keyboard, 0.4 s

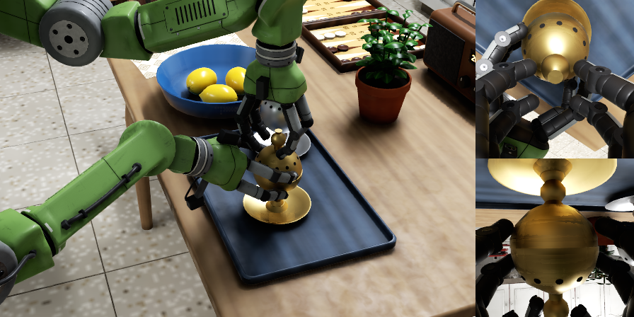R 50 664 898, 74 50 44, -51 0 86, 71, tips 19 -43 146, 18 43 147, -18 44 146, -18 -44 146. L 52 597 889, 0 100 0, 87 0 -50, 31, tips 19 24 147, 18 -24 147, -18 -23 146, -18 23 146. Camera 754, -1 58 82, 100 1 0

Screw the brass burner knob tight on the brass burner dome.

R> x1 L> d15 q49 middle 0 -2 0
